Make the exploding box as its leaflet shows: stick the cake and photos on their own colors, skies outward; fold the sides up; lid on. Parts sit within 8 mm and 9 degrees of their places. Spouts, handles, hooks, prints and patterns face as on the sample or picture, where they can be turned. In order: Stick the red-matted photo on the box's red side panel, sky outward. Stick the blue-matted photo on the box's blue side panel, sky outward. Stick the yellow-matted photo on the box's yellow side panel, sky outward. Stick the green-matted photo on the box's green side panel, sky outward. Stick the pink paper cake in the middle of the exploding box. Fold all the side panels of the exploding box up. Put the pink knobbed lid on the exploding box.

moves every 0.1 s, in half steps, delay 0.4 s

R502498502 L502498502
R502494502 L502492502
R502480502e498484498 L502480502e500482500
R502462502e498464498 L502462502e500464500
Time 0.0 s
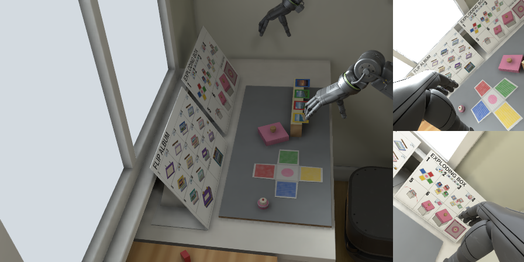C539 R549711633500600500403500526080t513490603i518589604m503590605r489590602l476588586e622657684 L570716516500600500596500474080t513510603i518411604m503410605r489410602l476412586e652705477

R504446502e500448498 L504446502e500448500
R504436502e500446498 L504436502e496444500
R504438502e500448498 L504438502e496446500
R502442502e500450498 L502442502e496448500
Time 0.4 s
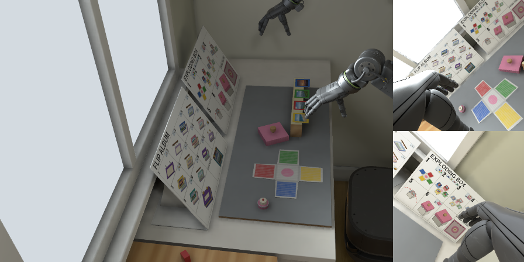C539 R549709633500600500403500526080t513490603i518589604m503590605r489590602l476588586e622657684 L570714516500600500596500474080t513510603i518411604m503410605r489410602l476412586e651705477

R502450502e498452498 L502450502e498450500
R502456502e498452498 L502454502e502450500
R504468502e496458498 L502466502e506456499
R504482502
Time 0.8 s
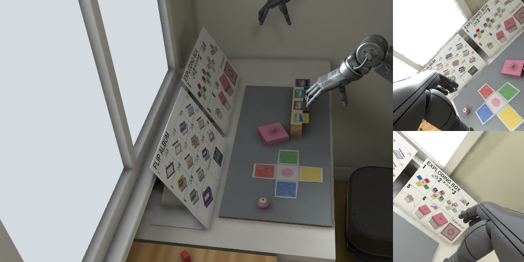C539 R549699633500600500403500526080t513490603i518589604m503590605r489590602l476588586e623647684 L571704516500600500597500474080t513510603i518411604m503410605r489410602l476412586e651695477

hold
hold
hold
B500501500
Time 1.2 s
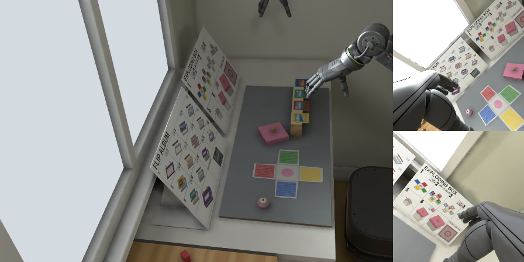C539 R549692633500600500403500526080t513490603i518589604m503590605r489590602l476588586e623639684 L570697516500600500596500474080t513510603i518411604m503410605r489410602l476412586e651687477

B500506500
B499513500
B498521500
B498529500
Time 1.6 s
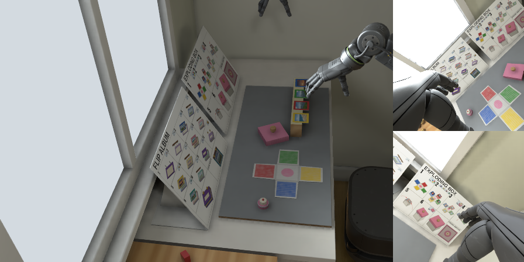C539 R549691633500600500403500526080t513490603i518589604m503590605r489590602l476588586e622638684 L570697516500600500596500474080t513510603i518411604m503410605r489410602l476412586e652686477

B498536500
B498542500
B497548501
B497552501
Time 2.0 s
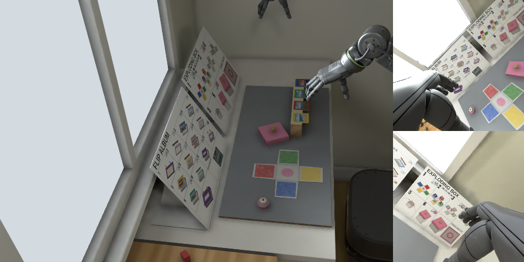C539 R548691627500600500403500526080t513490603i518589604m503590605r489590602l476588586e621638679 L569696510500600500596500474080t513510603i518411604m503410605r489410602l476412586e651686472

L504498498 B497555500
B496558500
B496560500
B496561501
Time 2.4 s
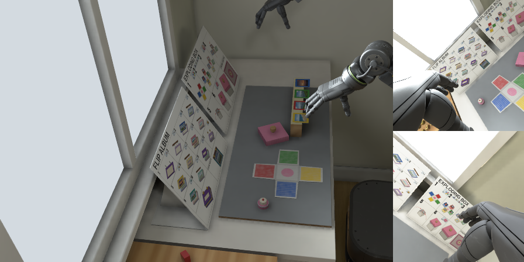C539 R544691607500600500403500526080t513490603i518589604m503590605r489590602l476588586e618638661 L565697491500600500597500474080t513510603i518411604m503410605r489410602l476412586e647686454

B496561501
B496559500
B497556500
B497553500
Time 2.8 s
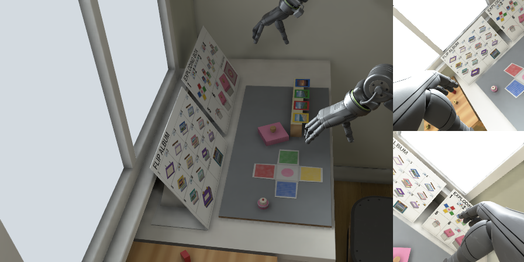C539 R539691582500600500403500526080t513490603i518589604m503590605r489590602l476588586e613638636 L560697465500600500597500474080t513510603i518411604m503410605r489410602l476412586e642686429

B497549501
B497543500
B498537500
B498531500
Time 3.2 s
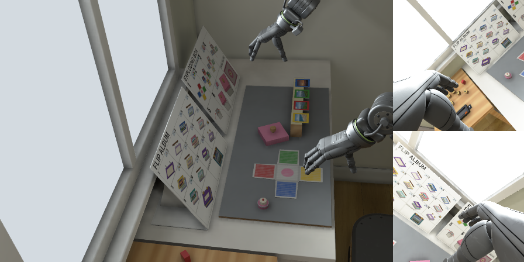C539 R534691556500600500403500526080t513490603i518589604m503590605r489590602l476588586e607638611 L555697439500600500597500474080t513510603i518411604m503410605r489410602l476412586e637686404

B499524501
B499516500
B499507500
hold
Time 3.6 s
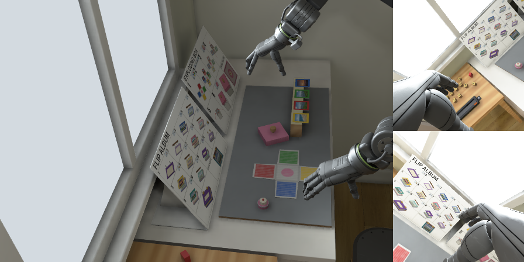C539 R530691538500600500403500526080t513490603i518589604m503590605r489590602l476588586e604638592 L552697421500600500597500474080t513510603i518411604m503410605r489410602l476412586e633686385

hold
hold
hold
hold
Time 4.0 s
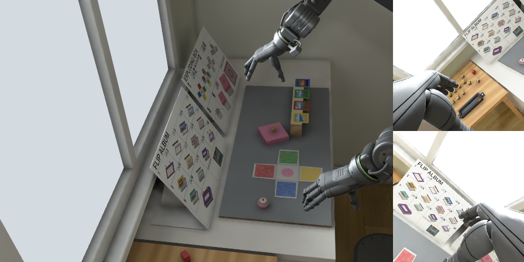C539 R529691532500600500403500526080t513490603i518589604m503590605r489590602l476588586e602638584 L550697415500600500597500474080t513510603i518411604m503410605r489410602l476412586e632685377

hold
hold
hold
hold
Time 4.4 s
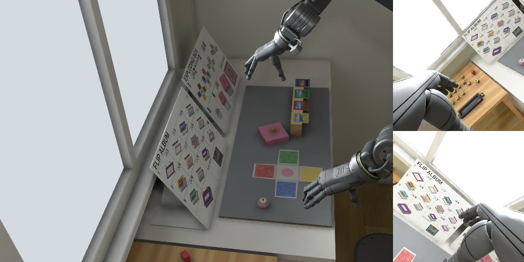C539 R529691533500600500403500526080t513490603i518589604m503590605r489590602l476588586e602638584 L551697416500600500597500474080t513510603i518411604m503410605r489410602l476412586e632686378

hold
hold
hold
Ri499500500m500493500r500498500
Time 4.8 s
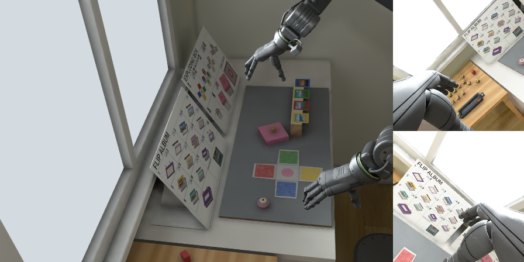C539 R529691533500600500403500526080t513490603i518589604m503590605r489590602l476588586e602638584 L551697416500600500597500474080t513510603i518411604m503410605r489410602l476412586e632686377

Ri497500500m500474495r500479500l501492504
Ri496500500m501455478r501454487l503466504
Ri496500500m502456461r502450465l506447486
Rm501474463r502466454l505456465
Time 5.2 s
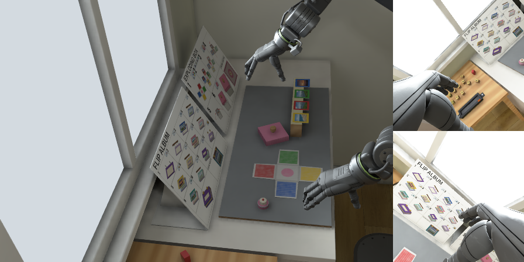C539 R529691533500600500403500526080t513490603i518589604m503589605r489590602l476588586e602638584 L551697416500600500597500474080t513510603i518411604m503410605r489410602l476412586e632686377

Rm501491479r501489469l502478463
Rm501498493r501498486l500497478
Rm500500498r500500496l500500493
Rr500500497l501500496 Lt501500500
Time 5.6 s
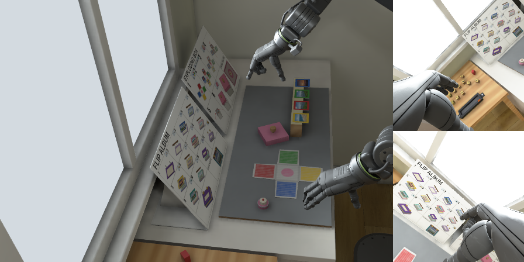C539 R529691533500600500403500526062t513490603i514588604m504540577r491539580l481543583e602638584 L551697416500600500597500474080t513510603i518411604m503410605r489410602l476412586e632686377

Rm500500499l501500497 Lt517490502i501494498m500497500r500499500
Rl501500498 Lt542465496i502486493m500488497r499493497l499498499
Lt549440481i504473482m500476492r498487494l496494495
Lt530425465i504475481m500468485r497475486l493489491
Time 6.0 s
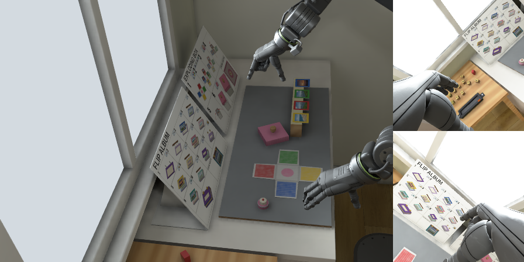C539 R529691533500600500403500526060t513489603i513588604m505537563r492534557l482532553e602638584 L551697416500600500597500474080t513510603i518411604m503410605r489410602l476412586e632686377

Lt497432462r497481488l492488488
Lt482457474m500488491r498484487l494491491
Lt484482491i500497497m500496495
Lt493498501i497508507m500506505r499497497
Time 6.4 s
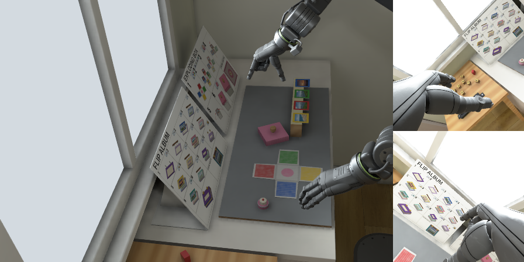C539 R529691533500600500403500526060t513489603i513588604m505536562r492534555l482532550e602638584 L551697416500600500597500474064t560469595i520392594m503393601r488400598l474409584e632686377

Lt496512508i492533519m500542517r501523514l499506504
Lt490524511i492560521m501578500r503565512l504537511
Lt480534506i496561511m502578473r506581480l511562494
Lt473536496i500546500m502547457r505560458l512557470
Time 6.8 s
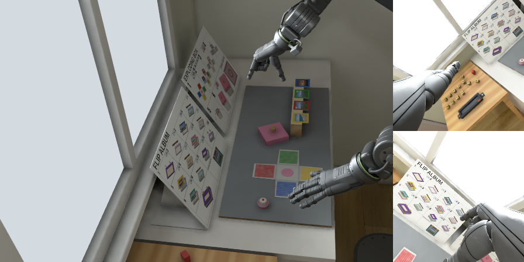C539 R529691533500600500403500526060t513489603i513588604m505536562r492534555l483532550e602638584 L551697416500600500597500474023t551415564i522383586m503375589r486380584l468401577e632686377

Lt479527494m501515473r503524464l515528462
Lt488515497i500508498l506505477
Lt496504499i500504499m500500496r500501494
Lt498503499i500504499r500500495l500500497
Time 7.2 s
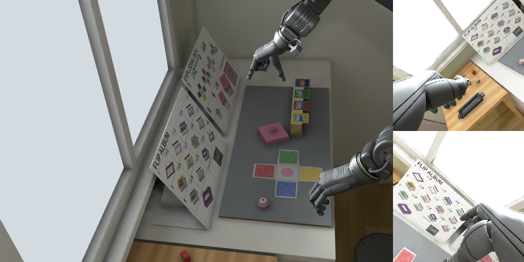C539 R529691533500600500403500526060t513489603i513588604m505536562r492534555l483532550e602638584 L551697416500600500597500474000t535441574i514444608m504457584r490456585l469455583e632686377

L502500502t498502498i500502499
L502504502502502500500t499501499l500500499
L500512500506504497500t499500499e502512500
L498522498510506497500e502520502
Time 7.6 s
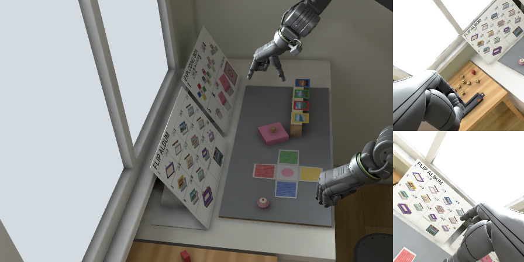C539 R529691533500600500403500526060t513489603i513588604m505536562r492534555l483532550e602638584 L551697416500600500597500474000t519461569i514459605m505463564r491467558l481468551e632686377

L496530500512508497500i500499500e498526504
L494538503516512496500e499534506
L491548507520514496500i500499500e501538506
L489556511524518497500i500498501e495548511
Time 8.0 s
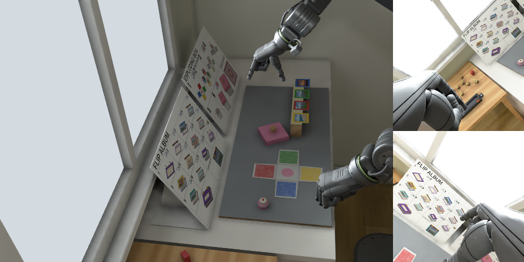C539 R529691533500600500403500526060t513489603i513588604m505536562r492534555l483532550e602638584 L550698416501600502596500473000t518463568i515462604m505463563r491466555l481468550e632686378

L484564520526520499500e492552513
L482570530528522501500e486560518
L477576543532524500500e480564521
L475580557534526502500e473566525
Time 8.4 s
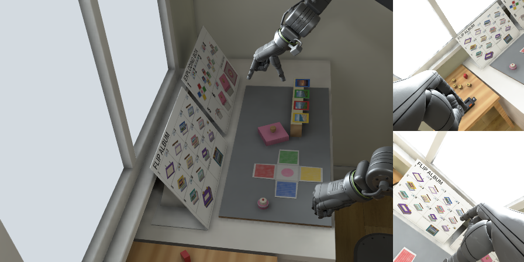C539 R529691533500600500403500526060t513489603i513588604m505536562r492534555l483532550e602638584 L549706417504599512594500466000t518463567i515462604m505463563r491466555l481468550e632692378

L471582574537528506500e464570533
L467582593537530508500e456572540
L465580611536532512500e445570545
L465576629534534514500e436564550
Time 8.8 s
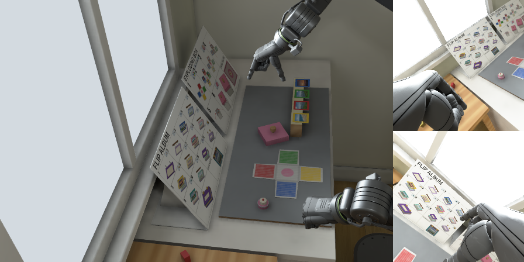C539 R529691533500600500403500526060t513489603i513588604m505536562r492534555l483532550e602638584 L545718423508595529588507454000t517463567i515460605m505463563r491466555l481468550e630702381

L465568645532536516500e428558557
L469560657528536517500e421550562
L474552664525536519500e415538565
L480546668519536520500e411528567
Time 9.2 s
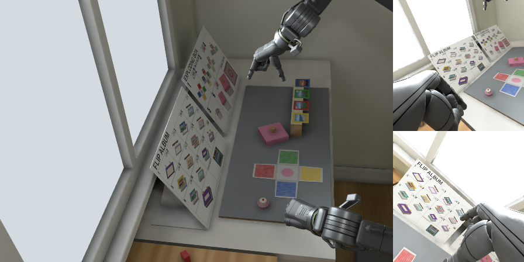C539 R529691533500600500403500526060t513489603i513588604m505536562r492534555l483532550e602638584 L539733439511587547578522441000t517463567i515460605m505463563r491466555l481468550e623714387

L488538665515536522500e411516567
L493534658509534523500e411504567
L498530647503534526500e413492567
L500528633497532527500e417482565
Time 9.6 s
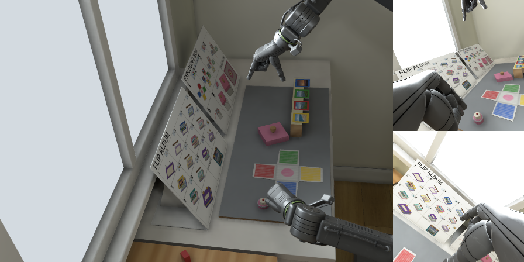C539 R529691533500600500403500526060t513489603i513588604m505536562r492534555l483532550e602638584 L533744467515580558560540430000t517463567i515460605m505463563r491466555l481468550e609723397

L502526617493528529500e423474560
L502524598489526529500e430468555
L500524581487524528500e436464550
L496522565487520528500e443462545
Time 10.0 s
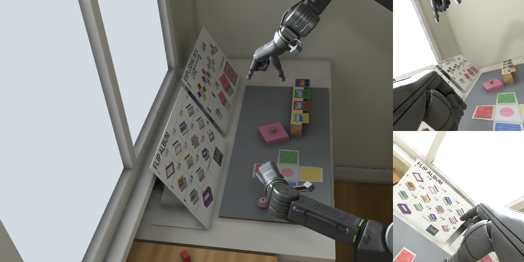C539 R529691533500600500403500526060t513489603i513588604m505536562r492534555l483532550e602638584 L530750494517579559537550422000t517463567i515460605m505463563r491466555l481468550e594724409

L494520549487518526500e453462540
L492516535487514524500e460464535
L491514525486512520500e467470530
L492510517488508518500e475476523
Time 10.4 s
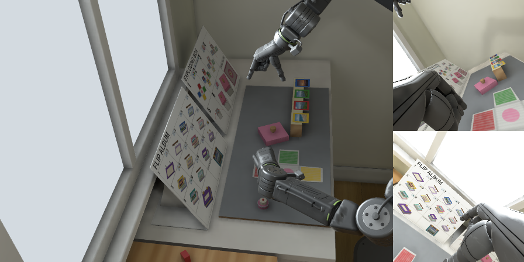C539 R529691533500600500403500526060t513489603i513588604m505536562r492534555l483532550e602637584 L530755511512585551516549414000t517463567i515460605m505463563r491466555l481468550e581719418

L493506511492506513500e482482516
L497504506e489488511
L498500502498502504500
hold
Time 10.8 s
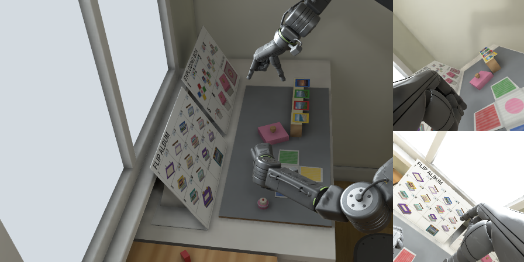C539 R529691533500600500403500526060t513489603i513588604m505536562r492534555l483532550e602637584 L528759517505590543502543410000t517463567i515460605m505463563r491466555l481468550e573713424

hold
hold
hold
L504498502
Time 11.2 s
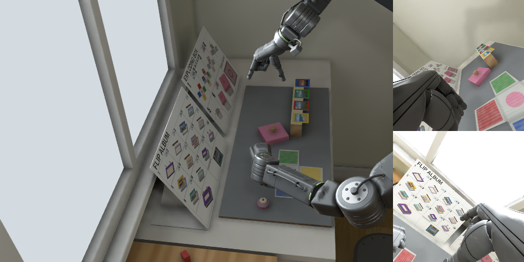C539 R529691533500600500403500526060t513489603i513588604m505536562r492534555l483532550e602637584 L526760518501591541498541409000t517463567i515460605m505463563r491466555l481468550e571710426

L506498501
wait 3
R509506509502490498500t500503501i500497501
R516516518503478496500t500508501i500492501 L502500502
R528528529505462491500t500511501i500488501 L502502502
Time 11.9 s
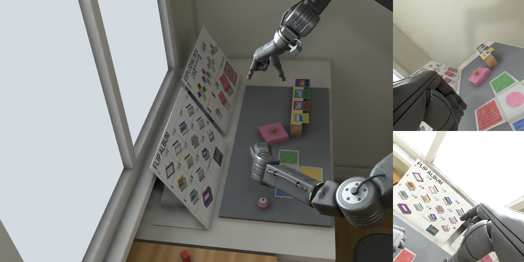C539 R529691533500600500403500526060t513489603i513588604m505536562r492534555l483532550e602637584 L527759518501591541498541409000t517463567i515460605m505463563r491466555l481468550e571710426

R535538538508448487500t500512500i500490500 L502504504
R542544543510438485500t500511500
R542546545510432483500t500512500i500494499e522538562 L502504502
R544548545510430483500t500514500i500490500e521540558 L502506502
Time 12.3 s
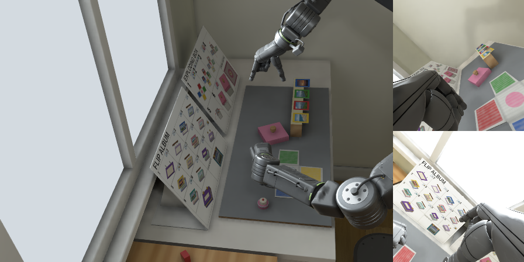C539 R530693534502600502402502518052t513495604i513581606m505536562r492534555l483532550e603638586 L527760518501591541498541409000t517463567i515460605m505463563r491466555l481468550e571710426

R544546545510430483500t500512500i500489500e520542552 L504506500
R542546543512430482500t500510500i500489500e518544546 L504506500
R542546543512428482500t500503499i500495499e513544537 L502508500
R541546541512428482500t501516496i502482495m500500498r500500498l500500498 L502508502
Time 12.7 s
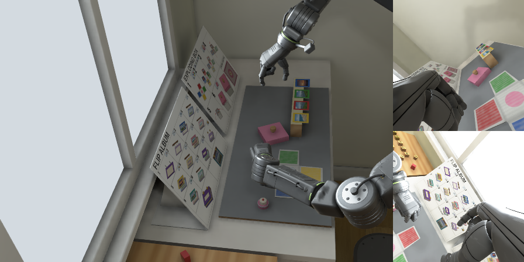C539 R537701542509599510402511481032t513509605i513571605m505536562r492534555l483532550e606644597 L527761518501591541498541409000t517463567i515460605m505463563r491466555l481468550e571711426

R544546543512428482500t500501500i500497500m500501500r500500501l500501500 L502510502
R546548543512428482500t501508498i501491498m500500499r500500499l500501499 L502510502
R546548545514428482500t502518493i503482493m500500498r500500498l500501498 L502510502
R548550547514428486500t499496501i499504501m500500501r500500501l500500501e510530519 L502510502
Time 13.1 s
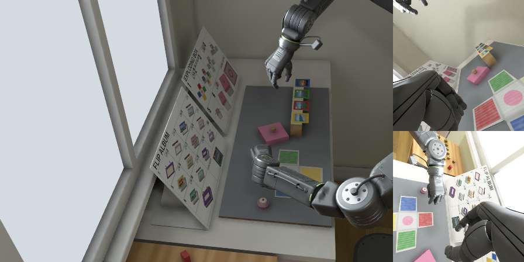C539 R544709550512597522421523444016t513520604i513560605m505536562r492534555l482532550e610651606 L527762518501591541498541409000t517463567i515460605m505463563r491466555l481468550e572712427

R550554550517428488500r500500501l500500501 L502510502
R555558552519430492500i496514504 L502510500
R557558555522430495500i498506501 L502510500
R559560555524430499500 L502510502
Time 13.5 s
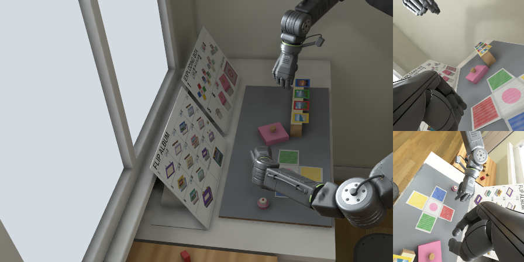C539 R551718559510593534454535418000t514534600i517543601m505537560r492534554l482533549e612658611 L527764518501591541498541409000t517463567i515460605m505463563r491466555l481468550e572713427

R561562557525430505500e533516526 L502508502
R561562557527432509500e540518529 L502508502
R561562557528432511500e548516532 L502508500498500500500
R561560555528432513500 L502508500
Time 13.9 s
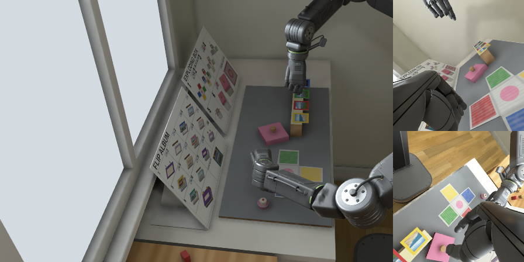C539 R560728569496589546493546412013t512521604i513557605m505537563r492534555l482533550e615663615 L527766519501591541498541409000t517463567i515460605m505463563r491466555l481468550e572714428

R561560555528432515500 L502506500
R559560555528434515500 L502504502
R559562557528434515500 L502504502
R560562559526434515500e591550533 L502504500
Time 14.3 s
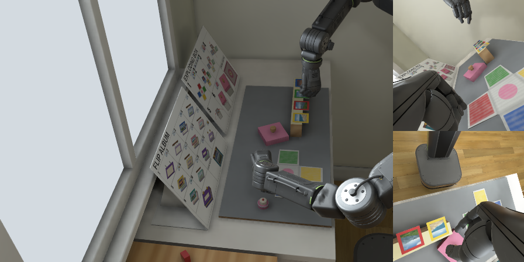C539 R569739579470579553526560424014t512521604i513558605m505537563r492534555l482533550e623666621 L527768519501591540498540409000t517463567i515460605m505463563r491466555l481468550e572715429

R558566559526436515500e604562530 L502504500e501502506
R545574557524444513500e591564519 L502504500e499500508
R528580551520456512500e561552509
R508572535513472506500
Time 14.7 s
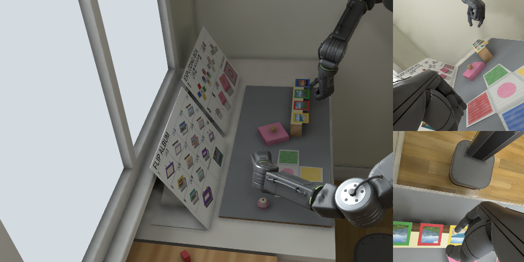C539 R578749590442566547545574451014t512521604i513558605m505537563r492534555l482533550e634671627 L527769519501592540497540408000t517463567i515460605m505463563r491466555l481468550e572715430

R496554521506486503500 L500502498
R493530507
L502500498
hold
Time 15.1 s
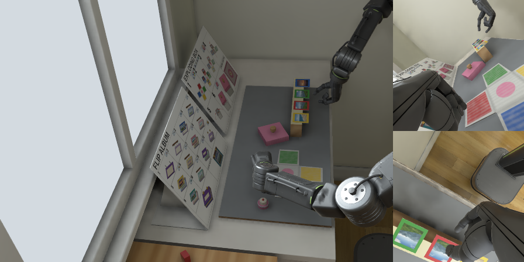C539 R585763599424556533551583476014t512521604i513558605m505537563r492534555l482533550e650682632 L527770519501592540498540408000t517463567i515460605m505463563r491466555l481468550e572716431

R502500498
hold
hold
hold
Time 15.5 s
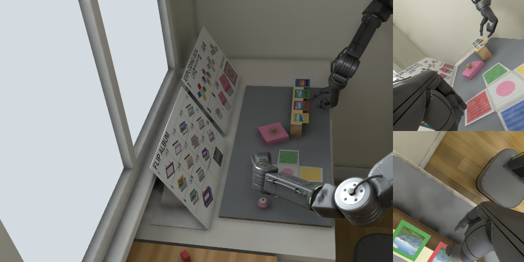C539 R583768601422555531551584480014t512521604i513558605m505537563r492534555l482533550e650684631 L527770519501592540498540408000t517463567i515460605m505463563r491466555l481468550e572716431

hold
R502496498 L502498498
hold
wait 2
R492504501500500502500t500503500i499497500
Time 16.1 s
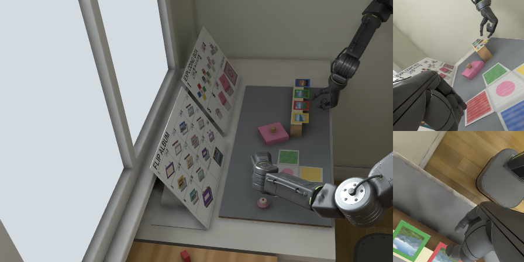C539 R583768601422555531551584480014t512521604i513558605m505537563r492534555l482533550e649685631 L527770519501592540498540408000t517463567i515460605m505463563r491466555l481468550e572716431

R482510504t500505500i499495500
R473512509t500505500i500495500
R467508512t500504500i501494500
R469504512t500504500i501494500
R475500509t500504500i500494500
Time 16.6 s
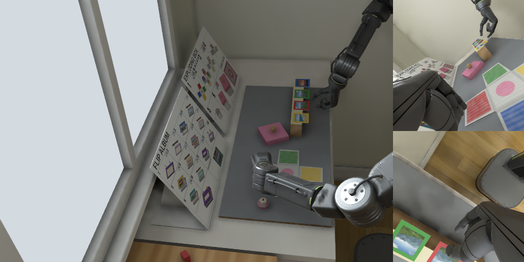C539 R583768601422555531551584480013t512521604i513557605m505537563r492534555l482533550e649685631 L527770519501592540498540408000t517463567i515460605m505463563r491466555l481468550e572716431

R485498506t500504500i500494500
Rt500504500i501494500 L502498498
Rt500504500i501495499
Rt500504500
